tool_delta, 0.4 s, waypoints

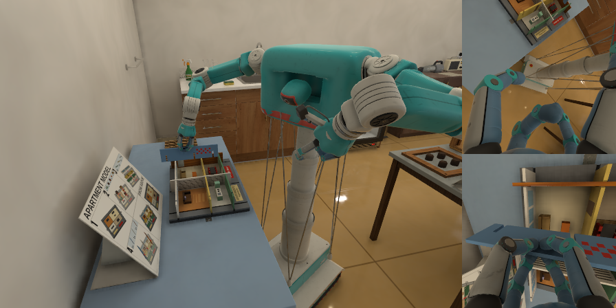R -234 518 1072, -25 97 -4, 81 19 -55, 7, tips 0 -11 121, 10 0 122, 0 10 121, -9 0 122. L 192 285 547, -23 76 61, -29 -65 71, 72, tips 0 102 102, 33 0 123, 0 17 79, -33 0 123. Base. Camera 681, -1 46 89, 100 2 0

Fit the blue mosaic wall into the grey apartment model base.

R405619493500500500493t500508495i485499491m501489494r515499491 L500500500500500500499t500500500i500500500m500500500r500500500
